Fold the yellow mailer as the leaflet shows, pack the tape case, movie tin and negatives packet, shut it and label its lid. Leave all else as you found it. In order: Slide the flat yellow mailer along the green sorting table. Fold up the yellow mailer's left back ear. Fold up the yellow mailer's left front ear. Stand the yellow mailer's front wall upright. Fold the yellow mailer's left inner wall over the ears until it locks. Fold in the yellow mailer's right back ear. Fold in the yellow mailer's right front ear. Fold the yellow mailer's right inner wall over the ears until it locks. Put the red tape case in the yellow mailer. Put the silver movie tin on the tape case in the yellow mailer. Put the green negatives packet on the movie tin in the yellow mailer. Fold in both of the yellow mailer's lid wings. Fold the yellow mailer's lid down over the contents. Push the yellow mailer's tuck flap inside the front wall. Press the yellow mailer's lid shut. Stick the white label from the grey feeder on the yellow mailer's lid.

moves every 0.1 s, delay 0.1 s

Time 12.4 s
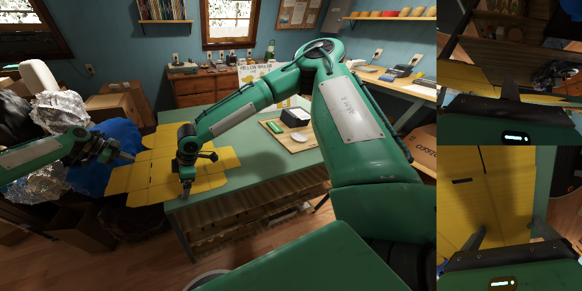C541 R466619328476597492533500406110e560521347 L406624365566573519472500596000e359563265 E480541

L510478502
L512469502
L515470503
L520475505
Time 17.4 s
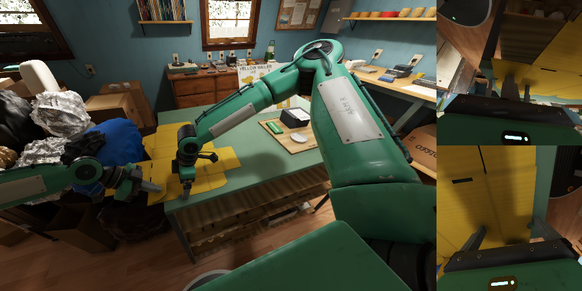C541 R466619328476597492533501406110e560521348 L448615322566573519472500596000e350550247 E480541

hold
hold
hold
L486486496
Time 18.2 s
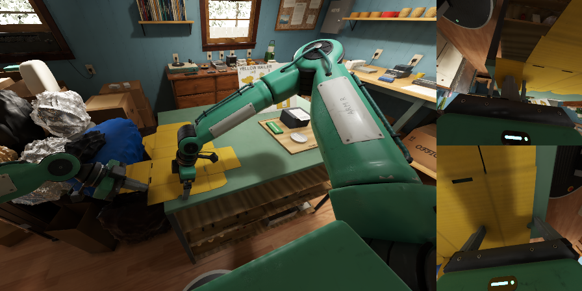C541 R466619328476597492533501406110e560521348 L435608318565573520471499596000e345551233 E480541

L486514488514496501500e493508466
L495518488517495501500e494508468
L499519489518495501500
L502519491518495501500
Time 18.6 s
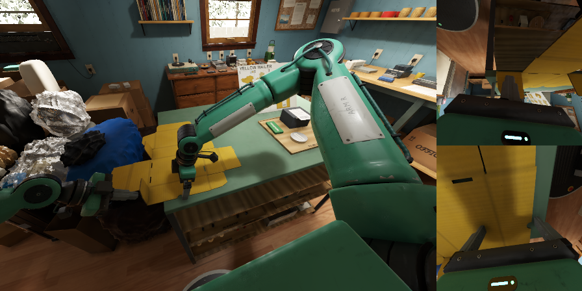C541 R466619328476597492533501405110e560521348 L431614313562567540466477591000e343554219 E480541

L505519492517495501500
L513518496511497500500
L520518501
L525518506
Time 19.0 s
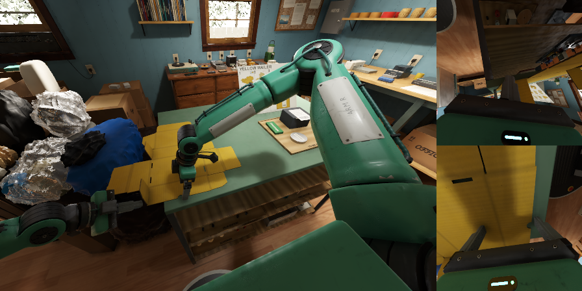C541 R466619328476597492533501405110e560522348 L436622312560560553462462585000e343559219 E480541

L525515507
L518498503e503514514
L509479500e500501501
L504467503
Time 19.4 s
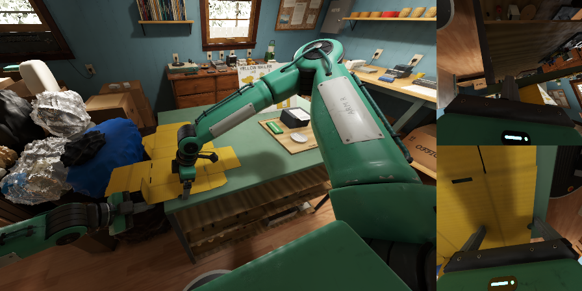C541 R466619328476597492533501406110e561521348 L443623313559560553462463585000e344564224 E480541

L501465509
L498467515
L497470519
L496473524
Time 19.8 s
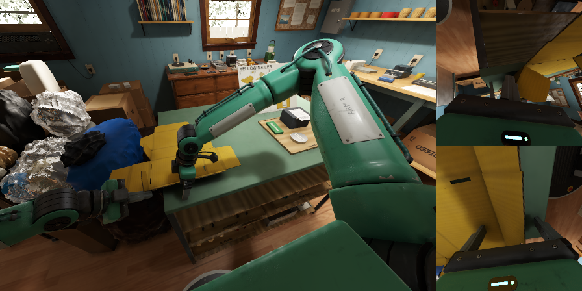C541 R466619328476597492533501406110e560521348 L442611318560560553462463585000e344558226 E480541

L495478525
L496485518
L498492508501500500500
hold
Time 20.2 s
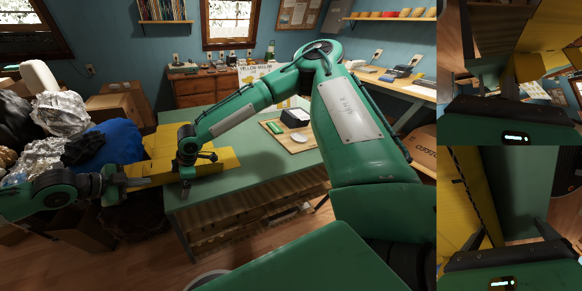C541 R466619328475597492533501406110e560522348 L440605325560561552462463585000e344556230 E480541

hold
R499508505495499498460 L501500488
R496508514495500498460 L502502478e497498484
R495509518495500499460 L501502481e499499488
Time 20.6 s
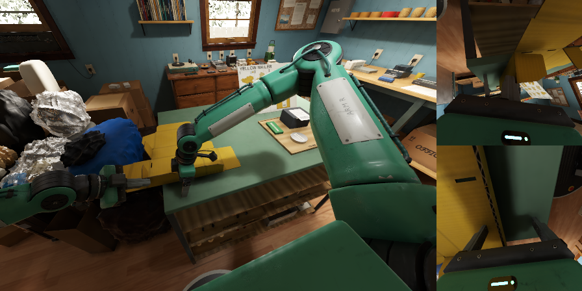C541 R464619332476597492533500406079e560523348 L441606320560560553462463585000e344555226 E480541

R496510516496500499460 L497500491
R498510510497500499471 L483497487
R501510502 L468495481
L460495490497502497500
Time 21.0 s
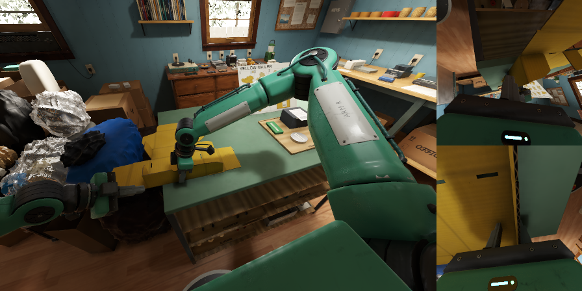C541 R463619337475596491533500406033e560526349 L434605314559560553462462585000e342556215 E480541

L460499507493504494500
L461502523490505491500
L463502529490506490500
L463501531490506489500
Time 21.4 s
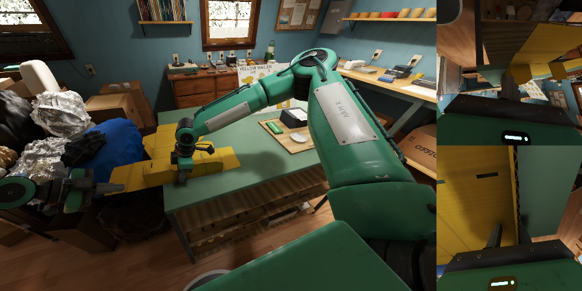C541 R463619337475596491533500406033e561526350 L417606321569559542464477591000e343559214 E480541

L463501531490506489500
L463503530490506490500e504506535
L463504531490505490500
L463505533494504491500e508515537
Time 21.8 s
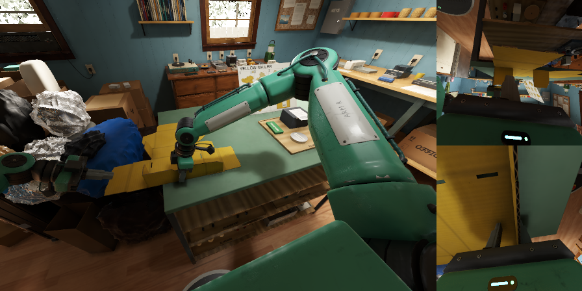C541 R463618337475596491533500406033e561525349 L400606333581551528470496595000e344561227 E480541

L464507535498502491500e511529536
L466511536501500491500e514537535
L467513537502499491500e519541538
L467513538503499492500e524540544
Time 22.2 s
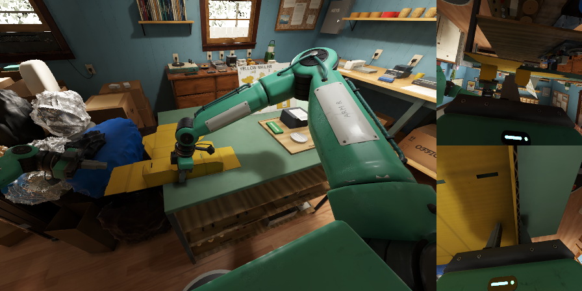C541 R463619337475596491533500406033e561526350 L385610347588540526472500596000e350576242 E480541

L468512535502499492500e529535549
L481509522501500495500e523521533
hold
L500500501
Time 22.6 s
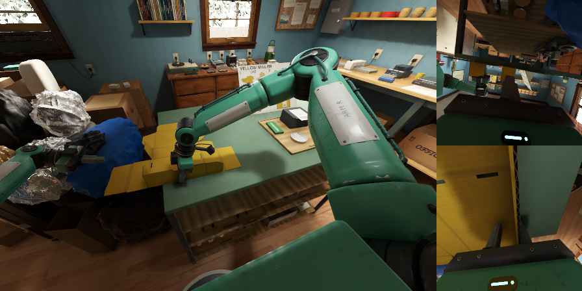C541 R463619337475596491533499406033e561525349 L377614356591532526473500596000e358585255 E480541

L500499500500499501500
L500502502500499501540
L499512504500500500540e509510510
L498523507500501499540e517516519
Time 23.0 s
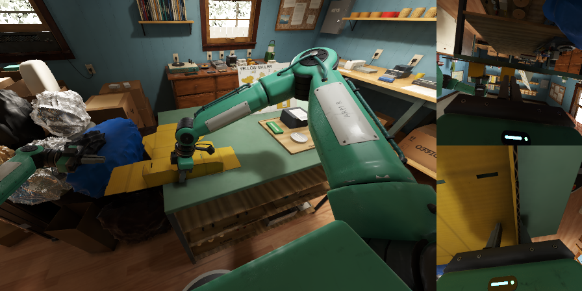C541 R463619337475596491533500406033e561526350 L376616357591532527472500596025e358586256 E480541

L497530509500501499540
L499528509500500499540
L512518508500500500540
L526507508500500500526
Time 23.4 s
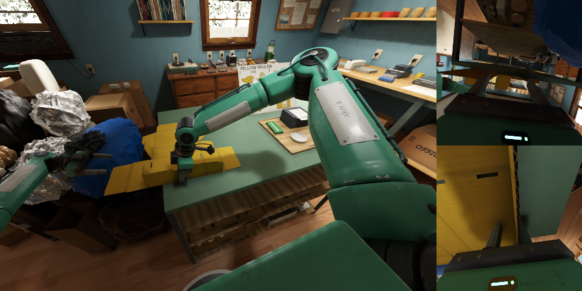C541 R463619337475596491533499406033e561525349 L376626360592531526473500596104e365591263 E480541

L535500509498500500500
L538499511494500499500
L539497512492502498500
L539495512491504497500e515497522
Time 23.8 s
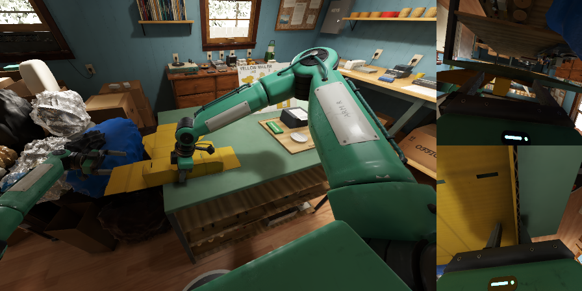C541 R463619337475596491533499406033e561525349 L391626365592531523474507596110e367594265 E480541

L538493511490506496500
L538491511489508496500
L538490510490509496500
L536486508493509497500
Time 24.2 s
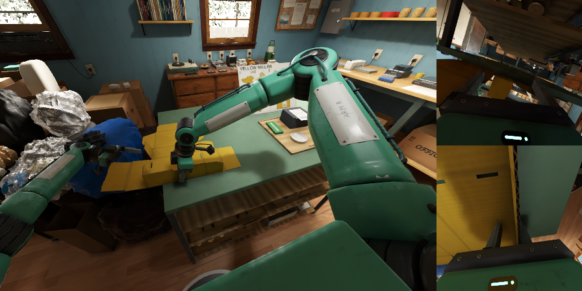C541 R463619337475596491533499406033e561525349 L407623370596527508485522596110e376592276 E480541

L529478505502506499500
L520469503510502502500
L512463498512498503500e477489483
L508462492511497503500
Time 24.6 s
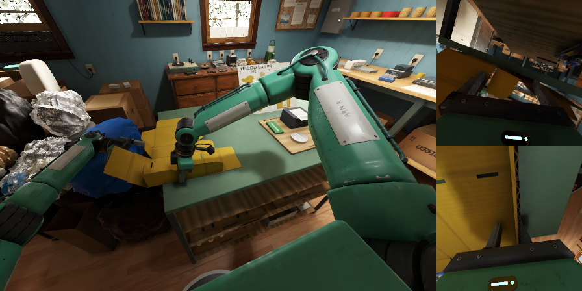C541 R463619337475597491532500405033e561525349 L415613371596529506490514598110e374589275 E480541

L507463487509497502500
L507464484508496501500
L508466481506496500500
L509470478505495499500
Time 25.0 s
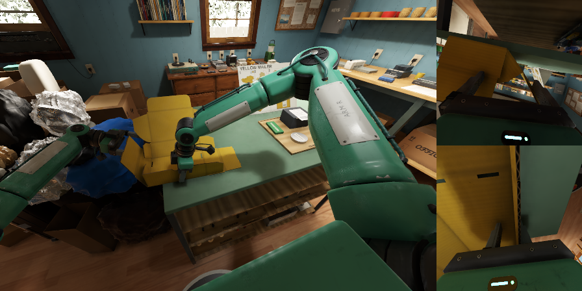C541 R463619337475597491532500405033e561525349 L418598365594530514484503599110e364586264 E480541

L511474474504495498500
R502510497497499499500 L512479470502494498500e480498467
L513485467501494497500e481499465
L514492468501494497500e484501465
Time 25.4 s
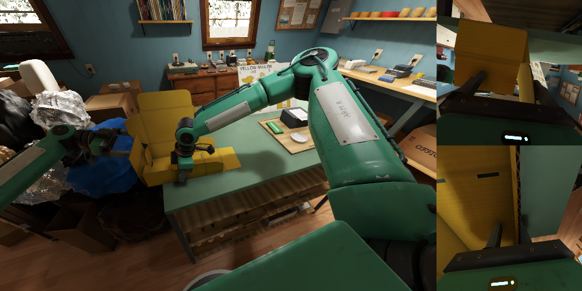C541 R463619337475596491533499406033e561525349 L423589353593528524475500597110e355585250 E480541

L517501481501490498500
L521508496500485500500
L520516503498484503500
L516521503497486505500
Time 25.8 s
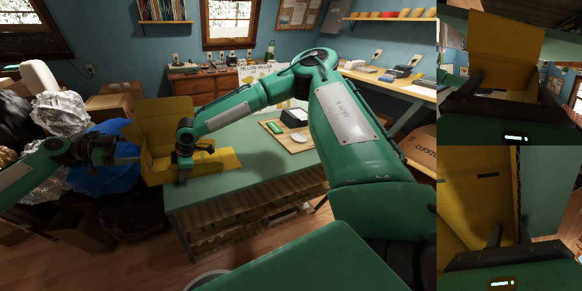C541 R463619338475596491533499406033e561526350 L429591350587527542457499590110e351585240 E480541

L509527501496493506500
L503530499495499506500
L501525498495502505500
L502515498
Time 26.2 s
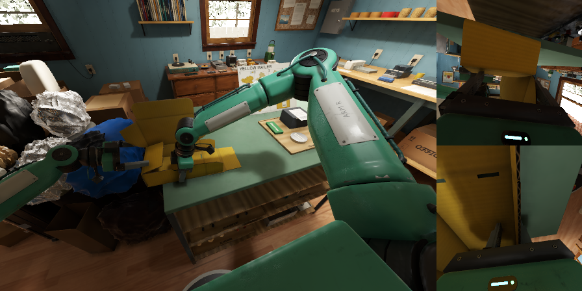C541 R463619338475596491533499406033e561526349 L430598350582534547450499587110e350584239 E480541

hold
hold
R511510500 L512507502
R521510503 L521507505
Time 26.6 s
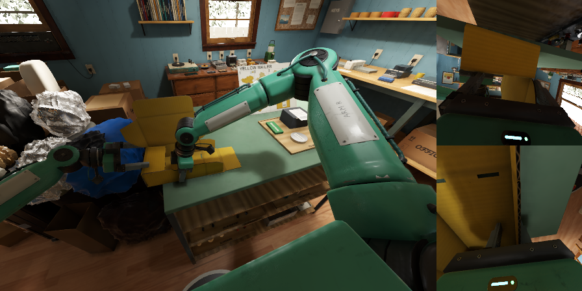C541 R464619338475596491533499406033e562526350 L431598351582534547450500587110e351584240 E480541

R530510507 L527507506
R533511509e523506500 L527505507
R532511508 L527504508
R528511507 L525504508
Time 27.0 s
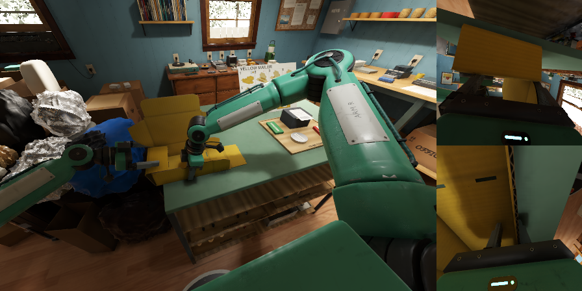C541 R474619341475596490534499406032e573526349 L440599354581535547450500587110e353584246 E480541

R519511505 L518504505
R511511502
hold
L503505501
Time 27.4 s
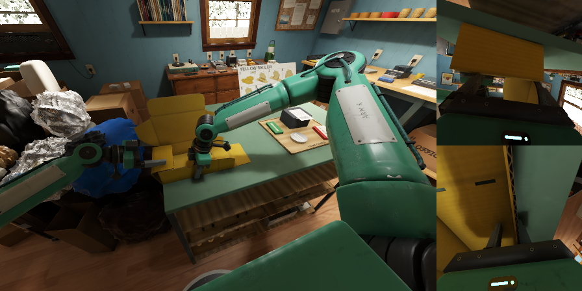C541 R477619342474596490534499406032e576527349 L444599355581535546451499587110e354584249 E480541

R505508500498501497538
R505496500
R504480503
R501460501
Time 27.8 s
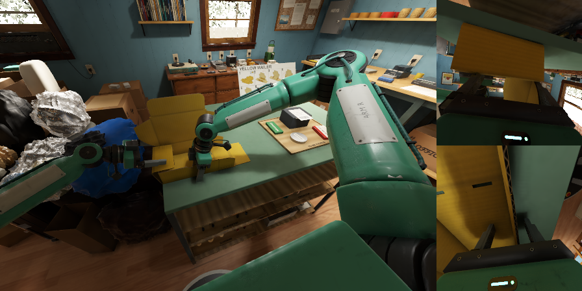C541 R478616342477597489533497406070e577525347 L444599355582535546451500587110e354584248 E480541

R500448499500499500500e508478490
R497455500503493500500
R492467504507487500500
R486479509510481499500 L500503500
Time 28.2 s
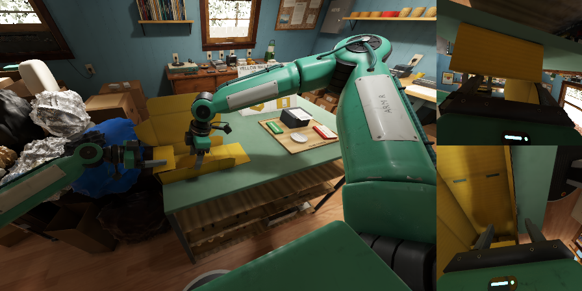C541 R477598343477597491542501409070e579518344 L445599354582535545451501587110e354584248 E480541

R481485512513477499500
R479489512514474499500
R480491511514474499500e478495501
R480492510514474499500e479495500
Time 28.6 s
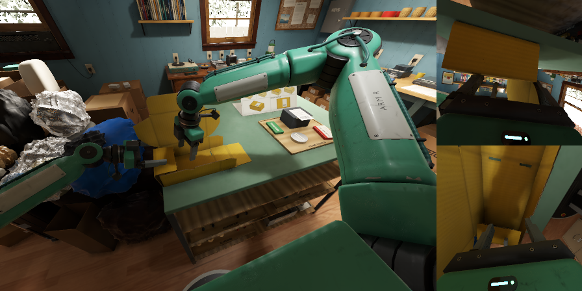C541 R468593347480598502571516431070e570515344 L445599354582535545452501587110e354584248 E480541

R479493510514475499500e480497501 Le501498503
R479496508514474499500e479500502
R479498507513474498500e479502502
R478500505513474497500e477502501
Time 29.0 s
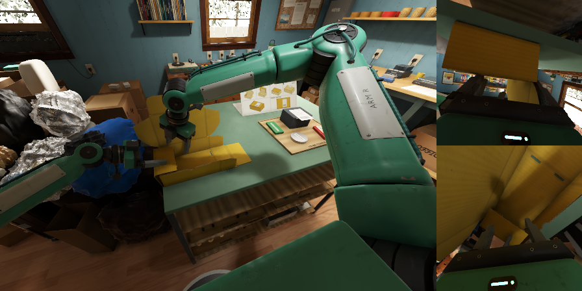C541 R459591351479597513591525466070e562514344 L445599354582535545452501587110e354583248 E480541

R477501503513474496500e476502501
R477502502513474496500e476502501
R478504502512474496500e478504501
R478507502512474497500e479506501
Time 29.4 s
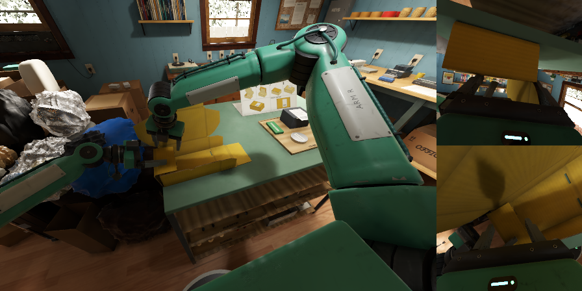C541 R449592353477595523597522507070e552515344 L445599354582535545452501587110e354583248 E480541

R480510501511477497500e481506501
R485516500508485498500
R491523499
R495529499
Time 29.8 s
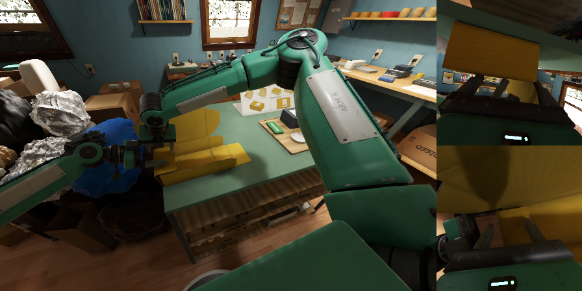C541 R442599353474593527593517531070e545518345 L445599354582535545452501587110e354583248 E480541

R497529499
R498521499
R498512498
hold
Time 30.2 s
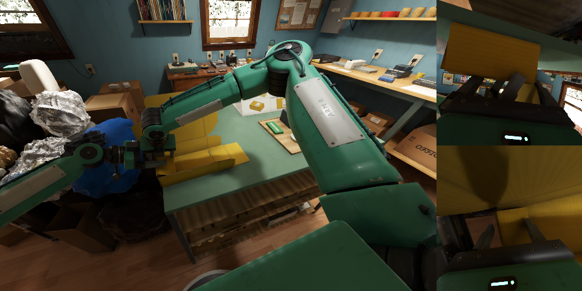C541 R441607352475593528594516531070e542522346 L445600354582535545452500588110e354583248 E480541

hold
R501499499500500501460
R499500499500500501460
R498501498500500501460e496500499
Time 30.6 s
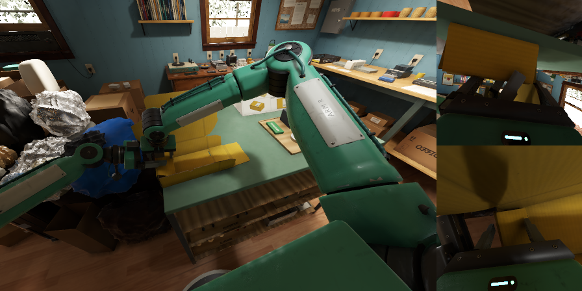C541 R441607352474593528594517531046e542522346 L444600354582536545451500587110e354583248 E480541

R498501498 L500499499
L489495496
L477491492501501500500
L469488489501501499500
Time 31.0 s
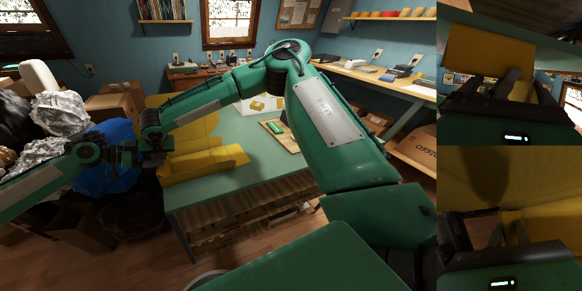C541 R440607352474592528593517531029e541521345 L440598353582535545452500588110e353583245 E480541

R501503500500501500497 L466487489
R501506500505502502500 L464487489498503504500
R500511501511502504500 L463487488496505508500
R499515500514503505500 L461486488495506511500e492476492
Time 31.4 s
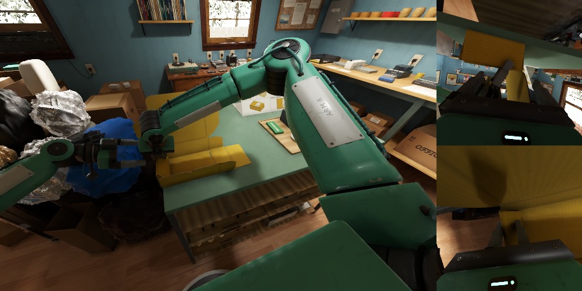C541 R440608352472589536593517531028e540520345 L425593348582540541455500590110e349579238 E480541

R499517500513503504500 L462487489495506511500
R499515499508502503500 L475491493497504507500
hold
L500500500
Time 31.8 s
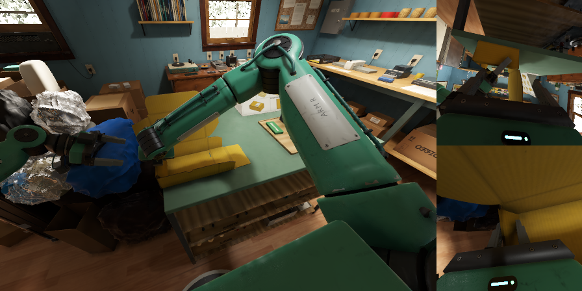C541 R439610353470582549594516531029e536519344 L414590345580550534460500592110e347573237 E480541

hold
hold
hold
L502498501
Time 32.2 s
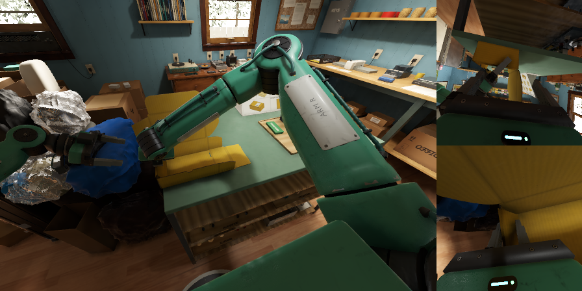C541 R439610352469582549594517531028e536519344 L414590345580550534460500592110e347573236 E480541

hold
R502507500
hold
hold
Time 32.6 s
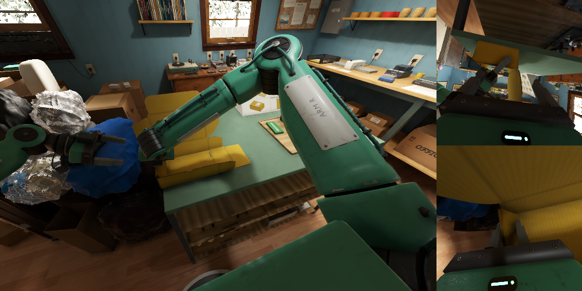C541 R439611352469582548594517531028e536519344 L414589345580550534460500592110e348573237 E480541

R501505500499500501490 L501499499499501502460
R501504501498500501490 L501498498499502503460
R500503502498500501490 L502497498499502503460
R500503502499500501490 L502498498499502504464
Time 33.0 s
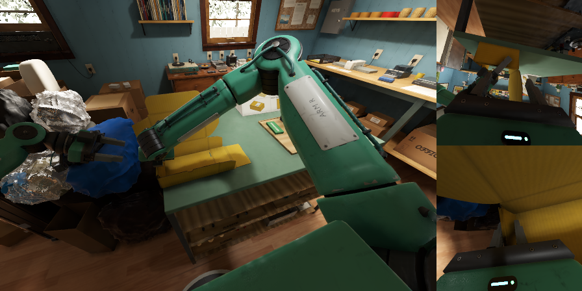C541 R439611353469583547594517531021e536520344 L414589344579553532462500593057e348572238 E480541

R500503501500500499490e495500499 L501497497498503506500
R500503501501500496490e489497496 L500496496497504507500
R501503501502500493491 L500495495497504508500
R502502501502500494492 L501496495499505509500
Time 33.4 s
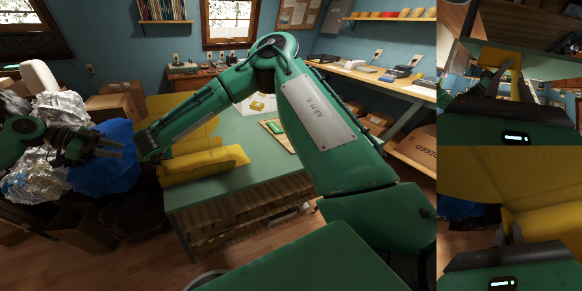C541 R439611353476584550595508531012e531518342 L414588343575561526467500594040e348569240 E480541

R507501503501500497494 L505497496505511514500
R513501506500500500495 L508500497512518520500
R517501508499500502495 L510501498515523523500
R517501508 L510501499516524523500
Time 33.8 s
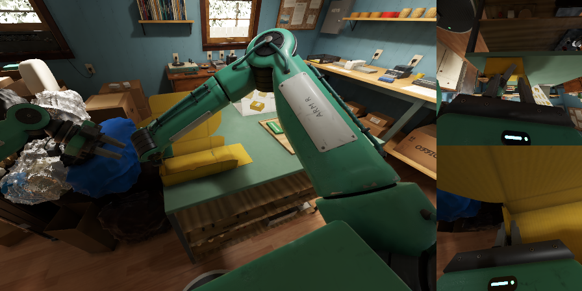C541 R443611355480584551595503532009e533517341 L417588341562576520491482598040e350564246 E480541

R516501507 L509500500516523523500e506487516
R516501506 L509500499516523523500e506486515
R517501506e518500504 L509499499516523523500e506487514
R518501507 L509499501516523522500e506489513
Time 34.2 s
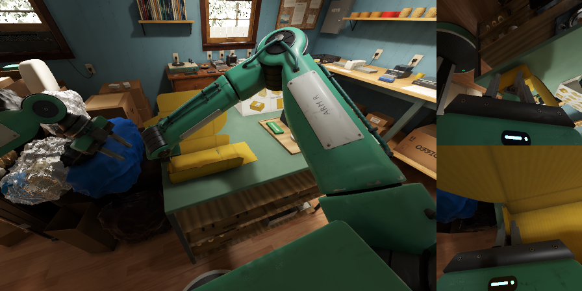C541 R449611357480584551595503532009e538516343 L420588341541589521533464587040e352559251 E480541

R517501508 L509499501516523522500
R516501508 L509499501516523523500
R517501507 L509498502516523523500
R517500507 L509498502516523523500
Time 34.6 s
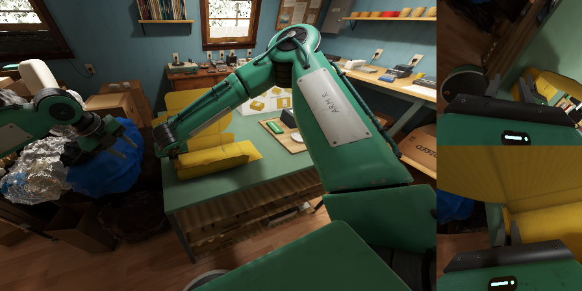C541 R455611361480584551595503532009e545515344 L423587342519593532570464561040e354555255 E480541

R517500507 L510498502516523523500
R516501506e517501503 L509498502515521521500
R510501504 L507497501509514513500
L503498500
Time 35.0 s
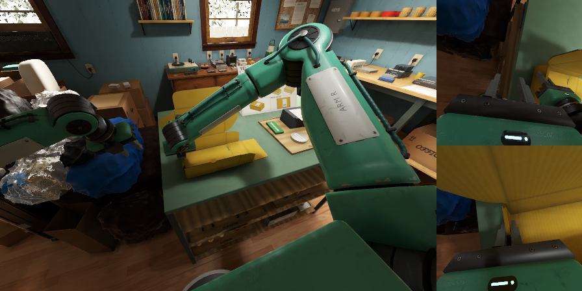C541 R460611363480584551595503532009e550515344 L426587343504589546592479532040e355552258 E480541

hold
R501501500 L500500500500500500500
R501500500499499503500
hold
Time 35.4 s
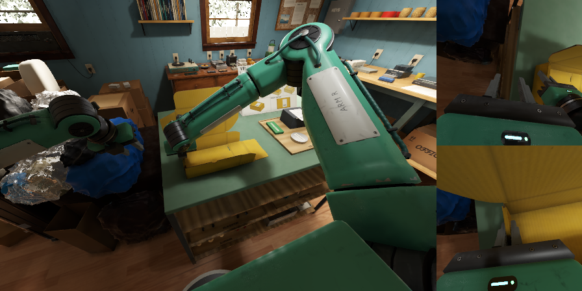C541 R460611363480584551595503532008e550515344 L426587343504589546593479531040e355552257 E480541

hold
R500509500499500502507
R500517499
R500524499499500502500
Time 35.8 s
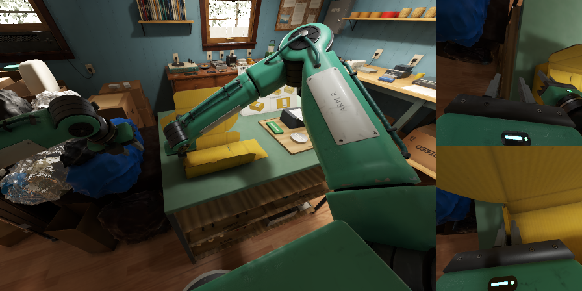C541 R460612364480583551595503532010e549516345 L426587344504589546593479531040e355552258 E480541

R500528499499500501507
R500522500
hold
hold
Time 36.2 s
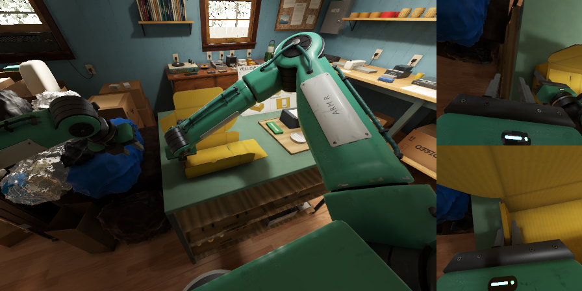C541 R460616364481584551595502532010e548519346 L426587344504589546593479531040e355553258 E480541

hold
hold
hold
R500513501
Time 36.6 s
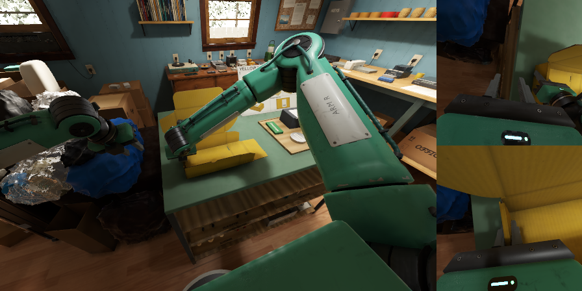C541 R460616364480584550595503532010e548519346 L426587344504589546593479531040e355552258 E480541

R500516501
R500518501
R500519502
R500518502e499517506
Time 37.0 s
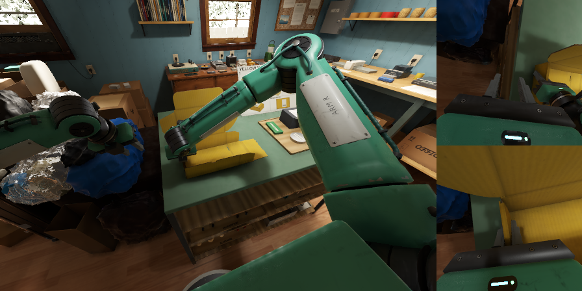C541 R459617364481585550595503532010e548519347 L426587344504589546593479531040e354553259 E480541

Re499517506
hold
hold
hold
